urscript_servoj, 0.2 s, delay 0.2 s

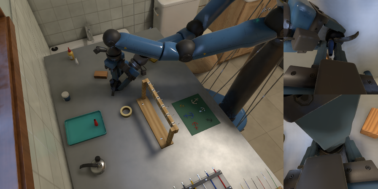R joints -34 44 50 1 -39 -1, 727 222 20, 67 47 -58, 57 -82 0, 59. L joints 0 60 48 0 -107 149, 726 216 82, 0 0 -100, 52 86 0, 22. Torso joints 614. Base. Camera 602 886 831, 0 -59 -81, -100 -2 2
servoj([-0.5909, 0.7738, 0.8654, 0.0241, -0.6825, -0.0252]) # right
rq_move(95) # right
servoj([0.0013, 1.0423, 0.8299, 0.0018, -1.8738, 2.5958]) # left
rq_move(196) # left
set_torso([0.614])
set_base([0.000, 0.000, 0.0000])

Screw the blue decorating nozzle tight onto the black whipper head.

servoj([-0.5910, 0.7741, 0.8641, 0.0241, -0.6810, -0.0253]) # right
rq_move(122) # right
servoj([0.0015, 1.0426, 0.8286, 0.0022, -1.8724, 2.8662]) # left
rq_move(255) # left
